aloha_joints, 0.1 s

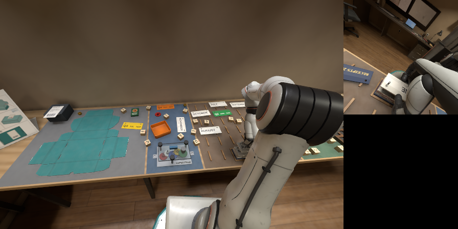R joints 24 20 101 -57 113 120, 411 -260 835, -2 -5 -100, -99 -10 2, 29, tips 23 32 156, 23 102 158, 9 64 89, -14 61 79, -31 59 72. Torso joints 362. Base. Camera 23 158 1433, 72 2 -69, 3 -100 0
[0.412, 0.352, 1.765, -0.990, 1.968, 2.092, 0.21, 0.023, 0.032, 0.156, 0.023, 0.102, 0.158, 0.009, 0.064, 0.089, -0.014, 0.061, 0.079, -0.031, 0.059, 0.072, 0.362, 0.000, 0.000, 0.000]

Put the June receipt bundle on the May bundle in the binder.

[0.412, 0.370, 1.781, -0.966, 1.920, 2.127, 0.10, 0.023, 0.040, 0.154, 0.024, 0.096, 0.156, 0.009, 0.064, 0.090, -0.014, 0.061, 0.080, -0.030, 0.059, 0.072, 0.362, 0.000, 0.000, 0.000]
